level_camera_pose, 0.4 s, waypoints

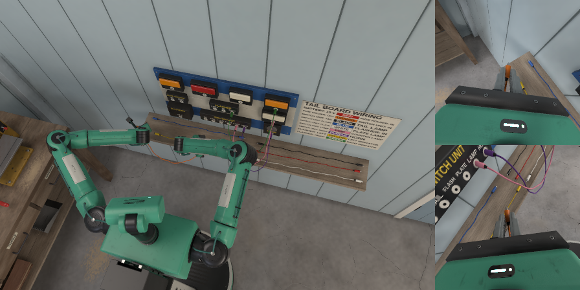R -154 1576 778, 67 70 26, 36 0 -93, 11. L -563 1558 897, -37 70 61, 85 0 52, 11. Base. Camera 1713, -7 89 45, 100 8 0
R462894445567570526536500407011 L359890474463570561585500552011 B500500500

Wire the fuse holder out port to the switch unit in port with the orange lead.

R451884450546570554577499436000 L388867469493570571600501509000
